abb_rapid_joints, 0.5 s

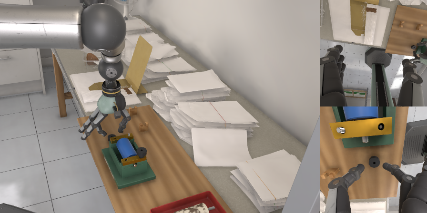R joints 95 29 -119 102 -64 -2 -14, 493 -161 63, 0 -2 -100, -100 7 0, 40, tips 0 -30 145, 23 102 129, 0 28 146, -23 100 131. L joints 129 22 -123 98 -69 33 -108, 544 134 320, 0 0 -100, 0 -100 0, 126, tips 0 76 145, 23 -74 147, 0 -74 147, -23 -74 147. Torso joints 729. Base. Camera 174 -1005 726, 43 73 -53, 88 -48 6
T_ROB_R: MoveAbsJ [94.9,29.5,-119.5,102.4,-63.6,-1.8,-14.2], vmax, fine, tool0;
T_ROB_R: g_MoveTo 40.3;
T_ROB_R: Set_thumb [0.0,-30.1,145.0];
T_ROB_R: Set_index [23.0,102.3,129.1];
T_ROB_R: Set_middle [0.0,27.9,146.5];
T_ROB_R: Set_ring [-23.0,100.2,131.3];
T_ROB_L: MoveAbsJ [128.8,22.3,-122.7,98.1,-69.0,32.8,-108.5], vmax, fine, tool0;
T_ROB_L: g_MoveTo 126.1;
T_ROB_L: Set_thumb [0.0,75.7,144.9];
T_ROB_L: Set_index [23.0,-74.0,146.6];
T_ROB_L: Set_middle [0.0,-74.0,146.6];
T_ROB_L: Set_ring [-23.0,-74.0,146.6];
Set_torso [728.6];
Set_base [0.0,0.0,0.0];

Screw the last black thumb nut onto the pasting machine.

T_ROB_R: MoveAbsJ [93.8,28.7,-121.3,101.3,-61.4,-2.6,-14.7], vmax, fine, tool0;
T_ROB_R: g_MoveTo 31.6;
T_ROB_R: Set_thumb [0.0,-24.8,144.0];
T_ROB_R: Set_index [23.0,100.3,131.1];
T_ROB_R: Set_middle [0.0,21.7,145.5];
T_ROB_R: Set_ring [-23.0,101.0,130.5];
T_ROB_L: MoveAbsJ [129.0,22.3,-122.7,97.9,-69.2,33.0,-108.6], vmax, fine, tool0;
Set_torso [726.4];
Set_base [-0.1,0.1,0.0];
